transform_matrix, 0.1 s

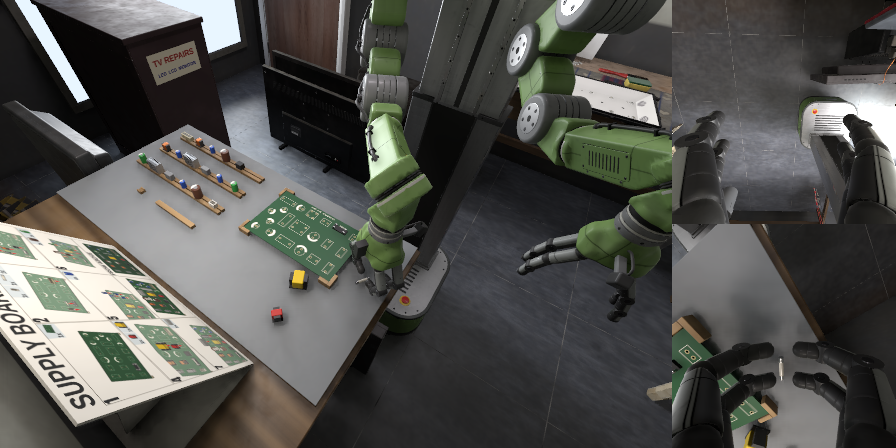R 512 73 27, 0 0 -100, 52 85 0, 17, tips 18 -17 131, 18 17 131, -18 17 131, -18 -17 131. L 370 380 117, 0 0 -100, 0 -100 0, 126, tips 18 74 147, 18 -74 147, -18 -74 147, -18 74 147. Base. Camera 844 175 579, -56 -33 -76, -57 82 5
right matrix: -0.852 0.523 0.003 0.512 0.523 0.852 -0.002 0.073 -0.003 0.000 -1.000 0.027; gripper: 0.017; thumb: 0.018 -0.017 0.131; index: 0.018 0.017 0.131; middle: -0.018 0.017 0.131; ring: -0.018 -0.017 0.131
left matrix: 1.000 -0.001 -0.001 0.370 -0.001 -1.000 0.000 0.380 -0.001 0.000 -1.000 0.117; gripper: 0.126; thumb: 0.018 0.074 0.147; index: 0.018 -0.074 0.147; middle: -0.018 -0.074 0.147; ring: -0.018 0.074 0.147
base: 0.000 0.000 0.000

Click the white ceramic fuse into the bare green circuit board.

right matrix: -0.852 0.523 0.003 0.511 0.523 0.852 -0.002 0.072 -0.003 -0.001 -1.000 0.027; index: 0.018 0.016 0.131; middle: -0.018 0.016 0.131; ring: -0.018 -0.016 0.131
left matrix: 1.000 -0.001 -0.001 0.370 -0.001 -1.000 0.001 0.380 -0.001 -0.001 -1.000 0.117
